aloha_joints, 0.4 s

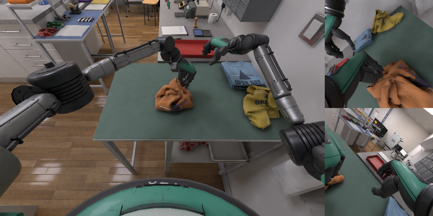R joints 41 30 -20 79 51 -54 -15, 660 -224 1050, 31 14 -94, 85 40 34, 46, tips 15 16 124, 21 77 125, 4 77 126, -12 77 122, -27 80 109. L joints 74 5 -79 54 92 -57 -38, 544 -106 983, 0 2 -100, -19 98 2, 0, tips 14 -40 124, 22 -54 127, 4 -52 125, -13 -53 122, -28 -55 109. Torso joints 367. Base. Head 0 52. Camera 86 0 1416, 60 0 -80, 0 -100 0
[1.291, 0.092, -1.385, 0.946, 1.601, -0.995, -0.662, 0.00, 0.014, -0.040, 0.124, 0.022, -0.054, 0.127, 0.004, -0.052, 0.125, -0.013, -0.053, 0.122, -0.028, -0.055, 0.109, 0.722, 0.521, -0.358, 1.382, 0.892, -0.945, -0.262, 0.47, 0.015, 0.016, 0.124, 0.021, 0.077, 0.125, 0.004, 0.077, 0.126, -0.012, 0.077, 0.122, -0.027, 0.080, 0.109, 0.367, 0.000, 0.000, 0.000, 0.000, 0.908]

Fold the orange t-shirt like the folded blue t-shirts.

[1.261, 0.084, -1.380, 0.928, 1.599, -0.966, -0.688, 0.52, 0.014, -0.013, 0.124, 0.021, -0.081, 0.126, 0.004, -0.078, 0.125, -0.013, -0.078, 0.122, -0.027, -0.080, 0.109, 0.722, 0.521, -0.358, 1.382, 0.891, -0.945, -0.262, 0.48, 0.015, 0.016, 0.124, 0.021, 0.077, 0.125, 0.004, 0.078, 0.126, -0.012, 0.078, 0.122, -0.028, 0.079, 0.109, 0.367, 0.000, 0.000, 0.000, 0.000, 0.908]
